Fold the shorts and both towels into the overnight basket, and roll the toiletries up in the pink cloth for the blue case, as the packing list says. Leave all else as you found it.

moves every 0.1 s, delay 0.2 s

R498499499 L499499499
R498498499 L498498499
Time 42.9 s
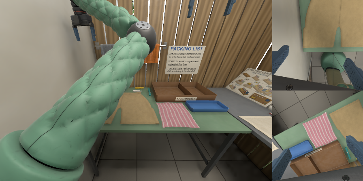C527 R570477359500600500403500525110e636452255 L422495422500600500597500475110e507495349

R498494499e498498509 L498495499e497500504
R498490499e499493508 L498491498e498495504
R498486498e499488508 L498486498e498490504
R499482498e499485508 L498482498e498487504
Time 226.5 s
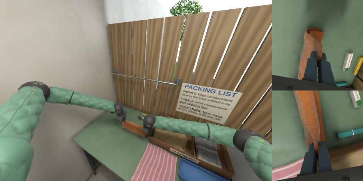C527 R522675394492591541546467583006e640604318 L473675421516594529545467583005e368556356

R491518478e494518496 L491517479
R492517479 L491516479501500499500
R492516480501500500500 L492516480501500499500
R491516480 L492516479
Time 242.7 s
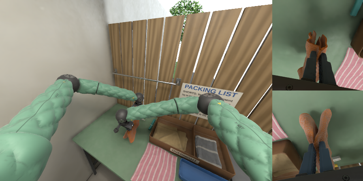C527 R489656381515595527412500548008e599568345 L506657413493599488588500452007e402552373

R525480493 L526479494
R526483493 L527482494
R525485493 L527485493
R523488493 L524488494
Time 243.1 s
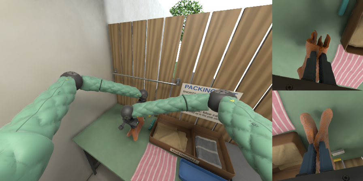C528 R499648380515595527412500548008e609562343 L515648411493599488588500452007e408548374

R520490494 L521491494e524501506
R512494496 L513494496
R504497497
hold
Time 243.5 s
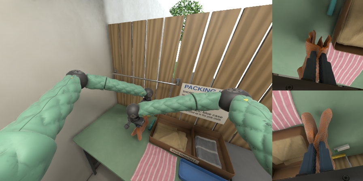C528 R508644378515595527412500548008e618558339 L525644409493599488588500452007e415546376

hold
hold
hold
B500500497
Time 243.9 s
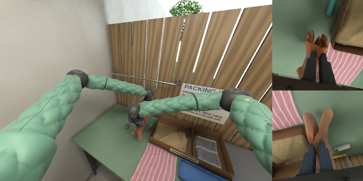C528 R508644377515595527412500548008e619558339 L525644409493599488588500452007e416545376

B501500486
B501500471
B502500455
L503499499500500501500 B503499443
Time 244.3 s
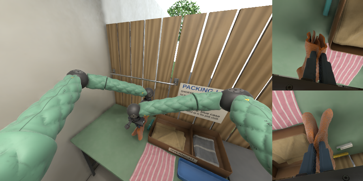C527 R509644378515595527412500548008e618558340 L525644409494599488588500452007e415545375

B503499435
B503499430
B503499427
B503499429
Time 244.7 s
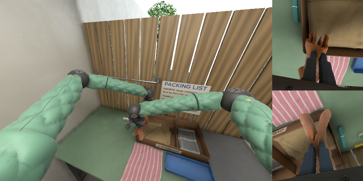C528 R509644377515595527412500548008e616558341 L525644409493599487588501452007e412545373

B503499437
B503499447
B502500461
B501500476
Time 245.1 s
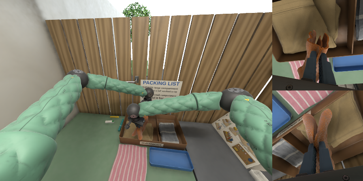C528 R508644377515595527412500548008e616558341 L524644409493599488588501452007e412545374

hold
hold
hold
hold
